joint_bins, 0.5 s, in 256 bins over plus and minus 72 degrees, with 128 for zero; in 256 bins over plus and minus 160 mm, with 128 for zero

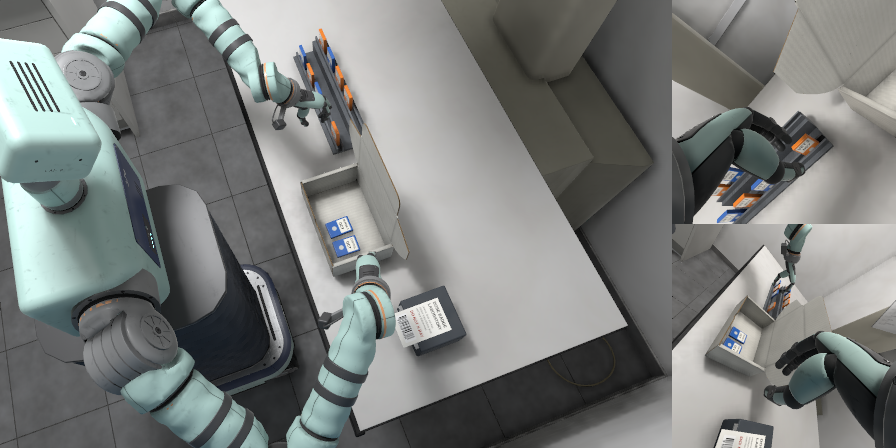R joints 29 56 -15 118 106 -89 -1, 426 -209 252, 15 0 -99, 35 94 6, 26, tips 13 20 104, 18 59 106, 4 59 105. L joints 67 69 -88 118 51 -66 105, 463 236 140, 0 0 -100, -100 -1 0, 28, tips 13 -19 105, 18 -60 105, 3 -59 105. Torso joints 333. Base. Camera 279 -446 1217, 12 35 -93, 94 -34 -1

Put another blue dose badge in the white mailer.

128 128 128 128 128 128 128 82 128 128 128 128 128 128 128 128 128 128 141 120 102 130 170 91 88 128 128 128 128 128 128 128 128 128 128 128 128 128
